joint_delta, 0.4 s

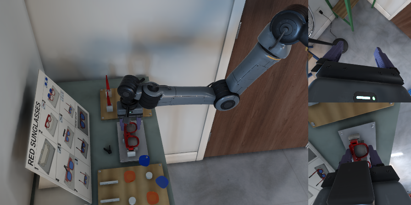R joints 10 17 42 85 24 -105 70, 352 -625 872, 0 1 -100, -68 73 0, 53. L joints 82 33 -105 93 -48 14 -134, 475 46 945, -10 -51 -85, -97 25 -3, 94. Torso joints 494. Base. Camera 951 -109 1811, -58 -40 -71, -60 80 4

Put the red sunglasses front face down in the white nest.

R503496503487500516497490 B500500500
